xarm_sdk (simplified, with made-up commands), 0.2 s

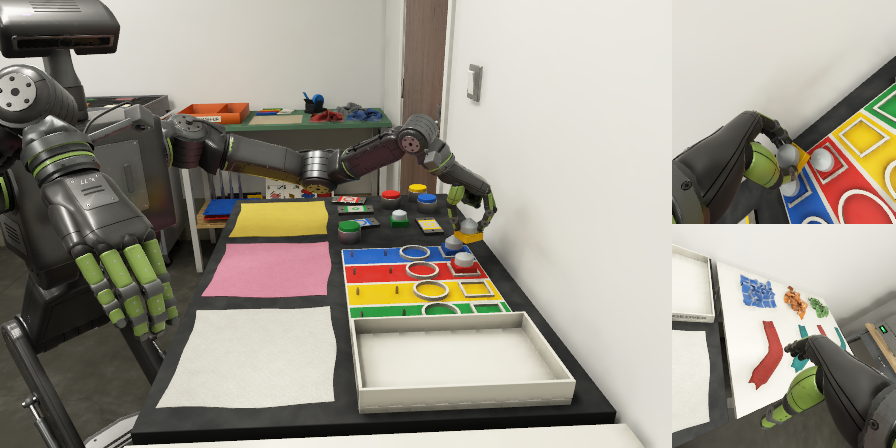R 528 -172 230, 0 0 -100, 100 0 0, 96, tips 15 -12 123, 21 106 124, 4 106 125, -13 107 122, -28 104 102. L 599 516 103, 5 5 -100, -81 -58 -7, 31, tips 14 -21 124, 24 -66 125, 6 -67 125, -10 -42 56, -22 -42 51. Base. Camera 978 -369 494, -60 70 -38, 77 64 -2
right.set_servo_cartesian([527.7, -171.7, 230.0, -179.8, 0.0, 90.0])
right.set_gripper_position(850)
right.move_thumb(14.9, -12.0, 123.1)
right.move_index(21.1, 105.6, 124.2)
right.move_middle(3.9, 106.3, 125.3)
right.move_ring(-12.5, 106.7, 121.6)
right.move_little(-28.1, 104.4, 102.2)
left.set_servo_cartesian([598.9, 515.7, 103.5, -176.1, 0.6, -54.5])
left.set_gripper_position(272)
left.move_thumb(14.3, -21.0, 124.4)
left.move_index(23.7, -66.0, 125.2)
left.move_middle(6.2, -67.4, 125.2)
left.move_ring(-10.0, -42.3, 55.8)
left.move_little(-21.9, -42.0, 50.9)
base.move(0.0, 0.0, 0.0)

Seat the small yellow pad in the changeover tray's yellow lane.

right.set_servo_cartesian([527.4, -171.5, 230.2, -179.9, 0.0, 90.0])
left.set_servo_cartesian([616.1, 487.5, 103.2, -176.4, 0.4, -61.0])
left.set_gripper_position(142)
left.move_thumb(15.9, -37.9, 120.5)
left.move_index(22.8, -60.1, 123.7)
left.move_middle(5.9, -59.6, 122.9)
left.move_ring(-10.1, -42.5, 55.7)
left.move_little(-21.5, -42.0, 50.8)
base.move(-0.1, -0.1, 0.0)
